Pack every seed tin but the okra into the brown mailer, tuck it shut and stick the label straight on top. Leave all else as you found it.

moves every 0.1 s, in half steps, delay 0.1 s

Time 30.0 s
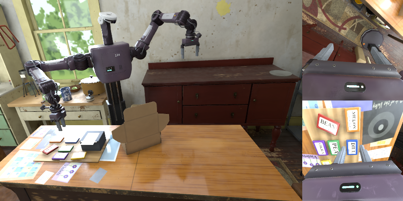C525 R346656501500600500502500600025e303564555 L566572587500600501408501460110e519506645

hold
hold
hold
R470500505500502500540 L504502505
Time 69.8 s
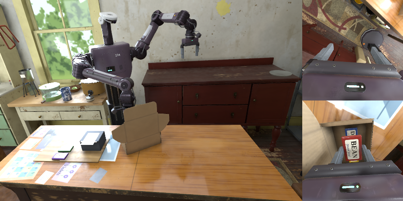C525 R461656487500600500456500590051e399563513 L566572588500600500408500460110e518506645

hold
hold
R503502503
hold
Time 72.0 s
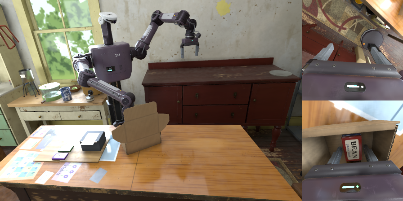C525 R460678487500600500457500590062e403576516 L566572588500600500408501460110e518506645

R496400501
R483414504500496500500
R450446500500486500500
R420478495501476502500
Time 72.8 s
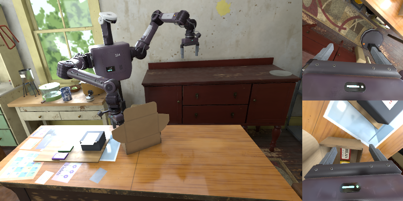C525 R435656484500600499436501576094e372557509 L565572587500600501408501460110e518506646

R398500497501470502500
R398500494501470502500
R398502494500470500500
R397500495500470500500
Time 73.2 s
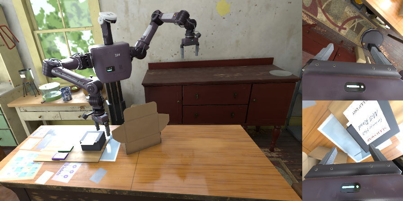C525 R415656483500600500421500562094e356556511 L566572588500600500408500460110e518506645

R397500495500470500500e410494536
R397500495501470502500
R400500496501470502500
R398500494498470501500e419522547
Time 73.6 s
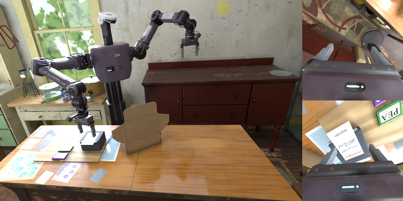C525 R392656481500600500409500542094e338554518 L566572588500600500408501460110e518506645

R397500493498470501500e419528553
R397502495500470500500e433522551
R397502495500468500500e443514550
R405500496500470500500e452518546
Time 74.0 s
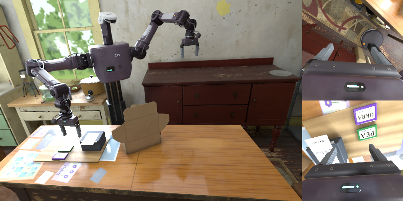C525 R369656479500600500402500520094e323558528 L566572588500600500408501460110e518506645

R445498500e471520527
R484500503500494503500e489512509
R503502503500498503500e502500499
R507500502e502498499
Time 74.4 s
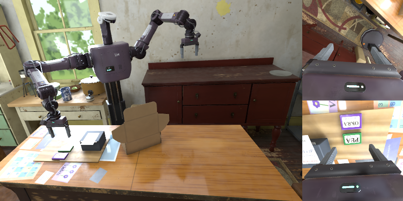C525 R355656478500600500400500506094e316560534 L565572588500600500408501460110e518506645

Re500502500
hold
hold
hold
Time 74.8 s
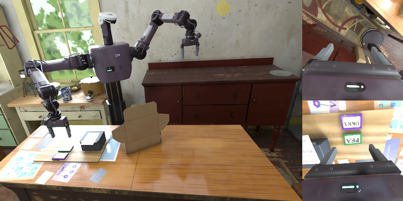C525 R355656478500600500400500506094e316560534 L566572588500600501408501460110e518506645

hold
R504498505
hold
hold
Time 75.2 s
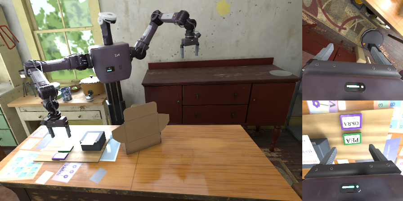C525 R355656478500600500400500506094e316560534 L566572588500600501408501460110e518506645

hold
R501536504
R504570505e508526485
R504584505e511534483
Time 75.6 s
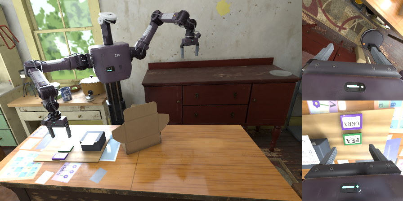C525 R355658478500600500400500506094e317560534 L566572588500600500408501460110e518506645

R503580503502502499500e514530480
R504568502
R503552503
R502530506
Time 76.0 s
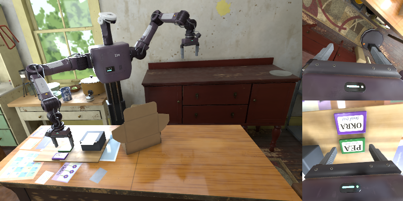C525 R356677478500600501400500507094e321567529 L566572588500600501408501460110e518506645

R502510506
hold
hold
R503502503500500500460
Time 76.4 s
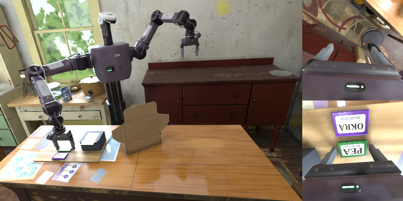C525 R355679478500600500400500507094e321567529 L566572588500600500408501460110e518506645

R503502503500500500460
R503500503500500500460
R501500504
R501500504498500501460
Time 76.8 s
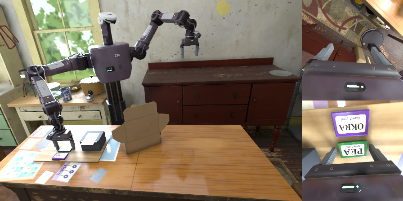C525 R356680478500600500400500507084e321567529 L566572588500600501408501460110e518506645

R501500504498500501460
R501500504500500500490
R502500506500500500490
R504500505500500500490
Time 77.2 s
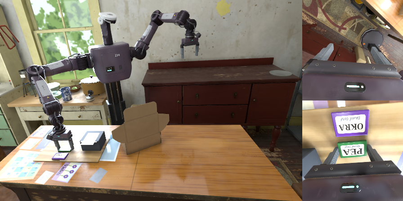C525 R355680478500600500400500507079e321567529 L566572588500600500408501460110e518506645

hold
R503500503
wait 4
R501456504
R501412504
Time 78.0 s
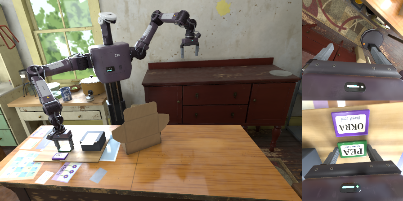C525 R355679478500600500400500506079e320567530 L566572588500600501408501460110e518506645

R507396505
R516406510503498500500
R546438511503480500500
R578470512500462500500
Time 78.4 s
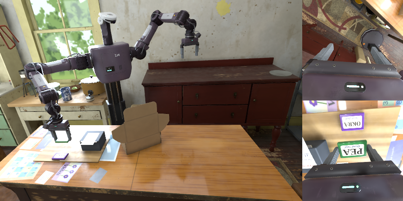C525 R358658479501600500400501504079e317563533 L566572588500600500408501460110e518506645

R599490516500454500500e539486462
R606498518500450500500e550484457
R608500516500450500500
R605498519500450500500
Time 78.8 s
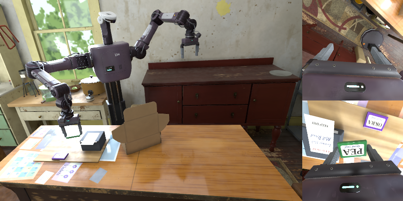C525 R376656481500600500404500473079e325560525 L566572588500600501408501460110e518506645

R605498519500450500500
R605502519500452500500
R608500516499452498500
R608500516499450498500
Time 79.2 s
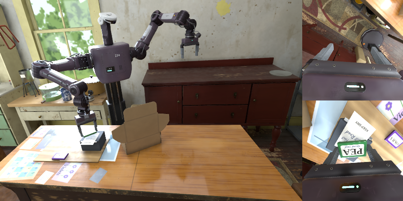C525 R402656485500600500424500435079e346558514 L566572588501600500408501460110e518506645

R605500516500450500500
R605500516500452500500e574496482
R605498516500452500500e573494488
R605498516499450498500e576496494
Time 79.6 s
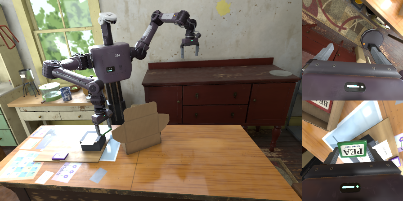C525 R425656488500600500453500412079e367557509 L566572588500600501408501460110e518506645

R605500519499450498500e575498499
R604500517500452500500
R605500516500452500500
R607502515499450498500
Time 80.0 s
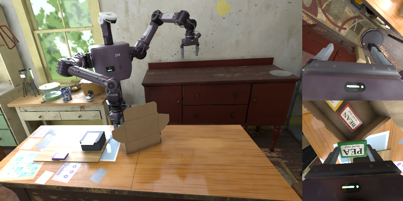C525 R448655491500600500489500401079e389556511 L566572588500600500408501460110e518506645

R605502516499450498500
R605500516500452500500
R605500516500452500500
R598500514499454498500
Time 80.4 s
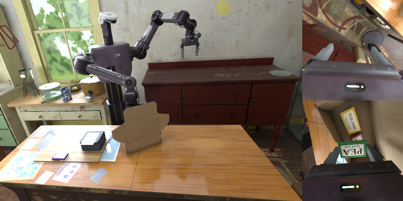C525 R468656494500600501522501402079e406558517 L566572588500600501408501460110e518506645

R562500508499472498500
hold
hold
R499500498
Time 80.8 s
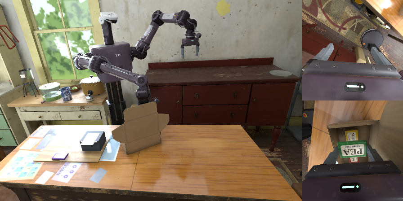C525 R482655496500600500543500410079e419560525 L566572588500600500408500460110e518506645

R503506500
R504532502498500501500
R503560500
R503572500
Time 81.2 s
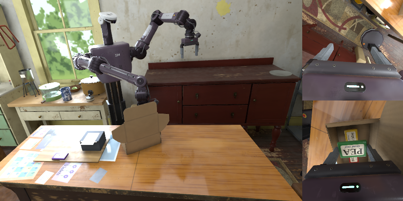C525 R481660496500600500543500410079e421564526 L566572588500600500408501460110e518506645

R503568497
R502554499e489542496
R500540500
R500524500
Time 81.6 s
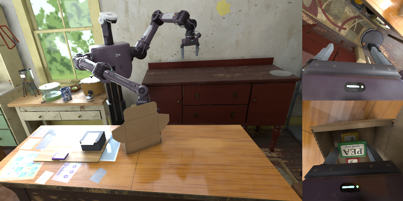C525 R481672495500600500543500410079e423572528 L566572588500600500408501460110e518506645

R504510502500498500510
R504504502500498500508
hold
hold
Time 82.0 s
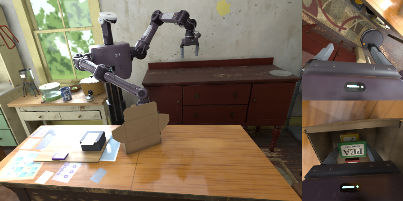C525 R481675495500600500544500410079e423575529 L566572588500600500408501460110e518506645

hold
hold
hold
hold
R504460502 L503502503500516500460e479482491
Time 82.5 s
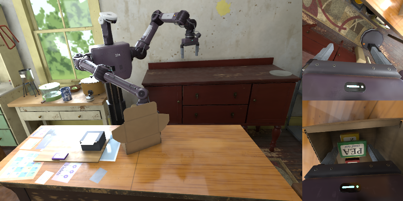C525 R481675495500600500544500410087e423575529 L566572588500600500408501460110e518506645

R501418502498500501460 L503502503500534500460
R490406498500502500460 L501500504500540500460
R477416498500500500460 L501500504500540500500
R455434491500500500500 L503500503500540500500e492496496
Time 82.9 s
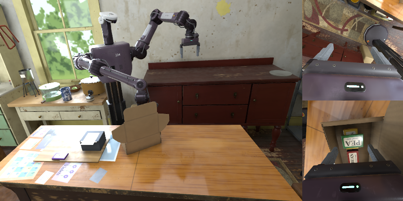C525 R479659495500600500543500410087e419564525 L566572588501600501402501483106e516504645

R435450484500500500460 L503502503500540500460
R419456482501500502460 L504502502500540500460
R415456480501500502473 L503502503500540500460e493494495
R416458481 L501502504500538500460
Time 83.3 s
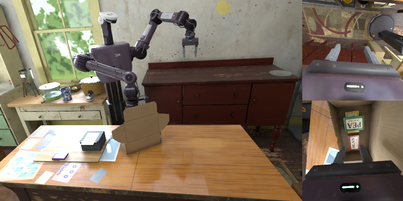C525 R464647491500600499543499410034e404553517 L566572588501600501401501514070e515504644

R418458483 L504502505498538501460e493496498
R421456478 L504502505498540501471
R426452471 L503502503500540500500e492494494
R431450464 L503502503500540500500
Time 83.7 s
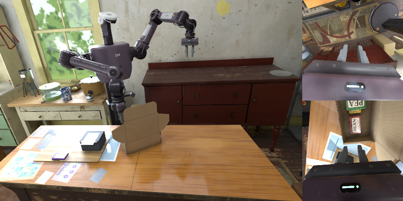C525 R446637485500600499543499410029e385545513 L566572588501600500410500543028e516504645

R440448459 L504502502500540500500e492492494
R456452454502500499500 L504502502500540500500
R479462447 L504502502500538500500e492494496
R511478441503500495500 L504502505500538500500
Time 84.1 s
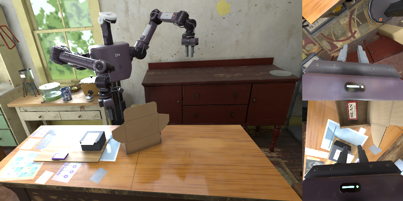C525 R434625474501600500543500410029e375539514 L565572588501600501429500571028e516504644

R544488437505500488500 L505502503500540500500e492492496
R560500431507500486500 L505502503501540502500
R561506436507500486500 L504502502500536503500
R542504462502500490500 L503502503498522501500e492496499
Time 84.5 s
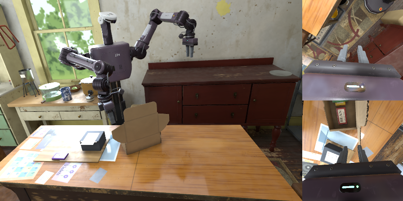C525 R444625459511599506544501410029e392544514 L566572588500600501453499588028e515504644

R515498490
R500498503
hold
L501500502500500500500
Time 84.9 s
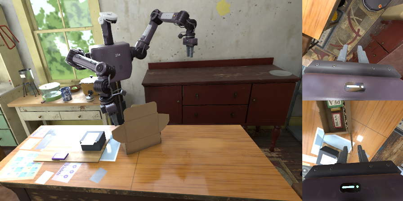C525 R446624457513599506544500410029e394546515 L565572588501600500456500590028e516504645

hold
hold
hold
L504502507
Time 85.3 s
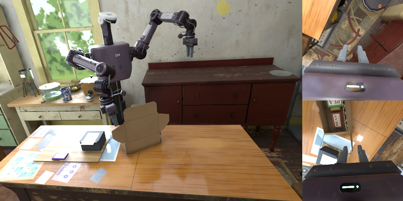C525 R446625457512599506544500410029e395546515 L566572587501600501456500590028e516504644

R500500506 L505504509
hold
hold
hold
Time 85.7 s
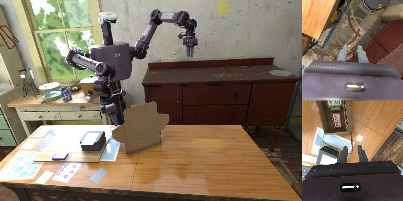C525 R446624457513599506543500410029e395546515 L566572588500600501456500590028e516505645

hold
hold
L504502507498500501500
L506502513494500502500
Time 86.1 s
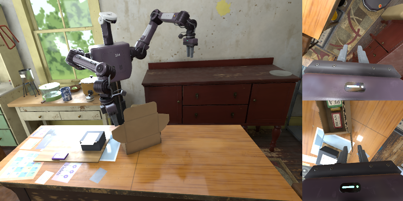C525 R446625457513599506544500410029e395546515 L566572588500600501456500590028e516505645

L509504516493502504500
R502500506 L512508521491502505500
L512510524490502506500e505514530
L512514524485504507500e508520538
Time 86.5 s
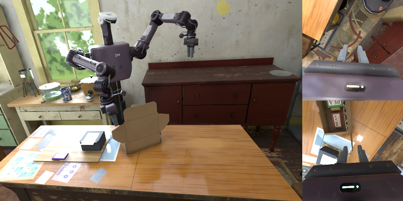C525 R446624457513599506543500410029e395546515 L568573592497600494457504590028e518508650

L513518525484506509500e509524542
L511522525482506510500e510528543
L508526522481508511500e513536547
L505532519479510510500e516546547
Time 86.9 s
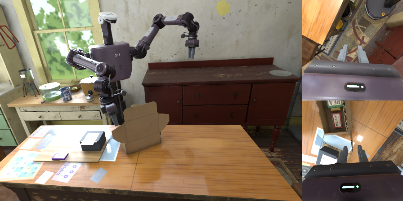C525 R446624457513599506543500410029e395546515 L570577596490598482460512591028e521513658

L503538513478512511500e519554547
L498542504475516513500e522560544
L495546494473520512500e525566539
L489548483473522512500e527574532
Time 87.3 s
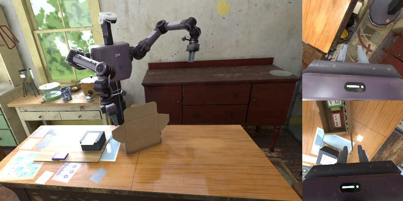C525 R446624457513599506543500410029e395546515 L569587597478591465470528591028e527529669

L483548470472526510500e529578522
L474548457469532510500e533582511
L463548447467538510500e536584499
L450548440464550510500e538584483
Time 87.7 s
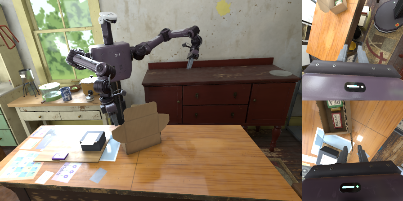C525 R446624457513599506543500410029e395546515 L564596590464581454485544588028e533541671

L437554435458562506500e539582472
L436562424456564500500e539576454
L438562411458560496500e539566438
L439558402461558491500e536556422
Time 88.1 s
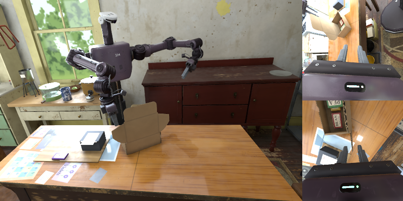C525 R447624457513599506543500410029e395546515 L548610571438563454524572565028e544562660

L436550399462556485500e533542415
L432542400463556481500e528526406
L429534406464558478500e520512397
L429526413467558476500e512500390
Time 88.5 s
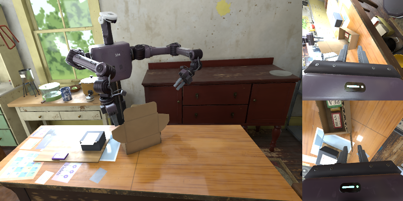C525 R446625457513599506543500410029e395546515 L534618551428561465552579531028e549568645

L433522423467556473500e506488395
L439518431467556470500e497476398
L447514437471556469500e492462391
L459510443474554467500e482456392
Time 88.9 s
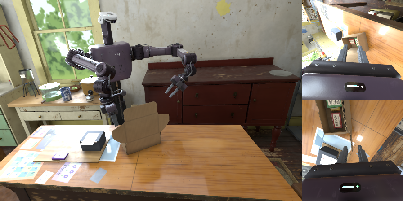C525 R446625457513599506543500410029e394545515 L519622533430569481571568485028e550566624

L470506449475552464500e477450404
L480502457476548465500e469446414
L490498464479546466500e464444420
L500494466480544464500e458440425
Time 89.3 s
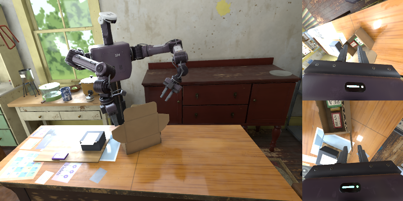C525 R446624457513599506543500410029e394545515 L512623522445583492572543446028e546556607

L508490469484540466500e454442429
L515486471486536468500e452444436
L518484475488530471500e451446445
L520482480490526472500
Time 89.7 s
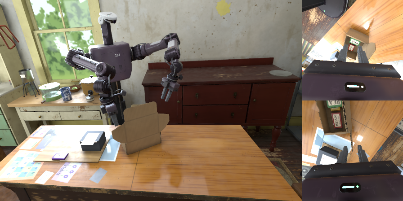C525 R446624457513599506543500410029e395545515 L515620514468595495558516420028e538541595

L521482485492524475500
L521484488495520478500
L517486489496516483500e457468461
L515488493497512487500e460472465
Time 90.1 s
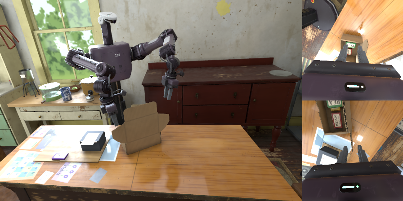C525 R447624457513599506543500410029e395545515 L518616510483598495546503411028e532534592

L510492497498508491500e467482470
L506496500
L503500503499500498500
hold
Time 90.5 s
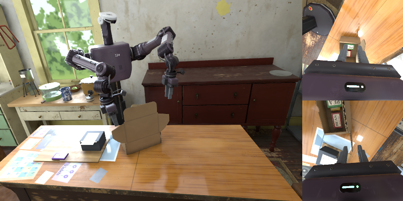C525 R446624457513599506543500410029e395546515 L520615509487599494543500410028e531532591

hold
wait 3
L500500506
hold
hold
